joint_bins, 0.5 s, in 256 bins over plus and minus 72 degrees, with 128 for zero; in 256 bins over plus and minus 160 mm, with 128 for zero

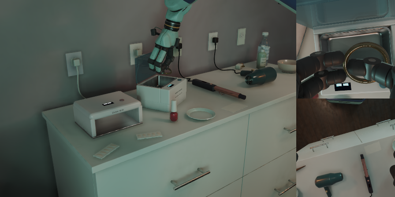R joints -35 32 4 74 -51 106 -82, 531 28 419, 0 0 -100, 0 100 0, 152, tips 0 -92 177, 15 90 178, -15 90 178. L joints 8 49 -10 60 -44 65 111, 758 488 145, 15 23 -96, 68 -73 -7, 1, tips 0 13 159, 15 -10 160, -15 -10 159. Torso joints 517. Camera -333 818 457, 91 -23 -35, -26 -97 -3

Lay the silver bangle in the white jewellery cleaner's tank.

128 128 128 128 128 128 128 255 128 128 128 128 128 128 128 128 128 131 139 128 123 131 120 131 0 128 128 128 128 128 128 128 128 128 128
